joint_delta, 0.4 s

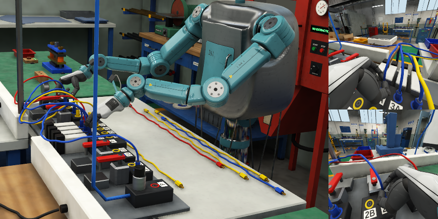R joints 31 28 -6 72 38 -46 41, 634 -354 84, 37 53 -76, 82 -57 1, 0, tips 18 35 107, 19 54 109, 7 43 74. L joints 46 -1 -45 62 -13 -59 108, 661 26 84, 46 -45 -77, -71 -71 -1, 0, tips 18 -35 107, 19 -54 109, 6 -44 74. Torso joints 385. Base. Camera 1204 1595 633, -45 -85 -28, -89 46 6

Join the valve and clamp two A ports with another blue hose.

R496503502496508505492501t504526482i506476480m500500497 L496501499501498501502501t503476484i505522483m500500496 B500500500
